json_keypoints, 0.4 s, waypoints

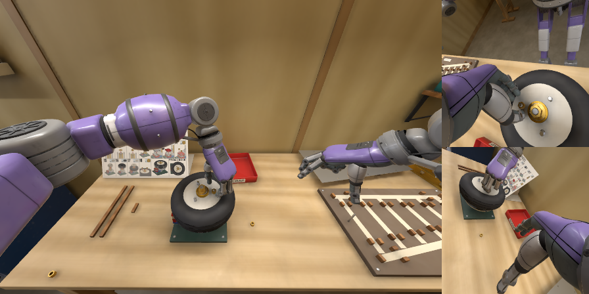R 416 -266 1070, 0 0 -100, 70 71 0, 96, tips 15 -12 123, 23 106 124, 6 106 125, -10 40 66. L 467 21 1009, 18 19 -97, 66 70 26, 29, tips 15 -27 124, 24 -73 126, 7 -69 125, -10 -40 66. Base. Head 0 34. Camera 165 0 1358, 82 0 -57, 0 -100 0
{"right": {"points": [416.0, -265.4, 1189.7, 375.4, -306.8, 1069.7, 457.2, -224.4, 1069.7], "thumb": [15.3, -12.2, 122.9], "index": [23.5, 106.0, 124.1], "middle": [6.2, 106.4, 125.5], "ring": [-9.7, 40.5, 66.0]}, "left": {"points": [445.3, -1.7, 1125.3, 483.0, 38.1, 1015.8, 450.6, 3.5, 1003.0], "thumb": [14.9, -26.9, 124.3], "index": [23.8, -73.0, 125.7], "middle": [7.0, -69.1, 125.3], "ring": [-10.1, -40.3, 65.8]}, "base": [0.0, 0.0, 0.000], "head": [0.001, 0.601]}

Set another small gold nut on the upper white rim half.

{"right": {"points": [415.8, -265.5, 1189.7, 375.3, -306.8, 1069.6, 457.0, -224.5, 1069.7], "thumb": [15.0, -12.0, 122.8], "index": [23.4, 106.3, 124.5], "middle": [6.7, 106.8, 125.3], "ring": [-9.7, 40.5, 65.9]}, "left": {"points": [446.0, 12.5, 1161.5, 474.0, 54.7, 1050.3, 451.3, 15.5, 1039.4], "thumb": [15.1, -26.8, 124.3], "index": [24.0, -67.7, 125.0], "middle": [6.0, -67.1, 125.3], "ring": [-10.1, -40.3, 65.9]}, "base": [-0.2, -0.1, 0.000]}
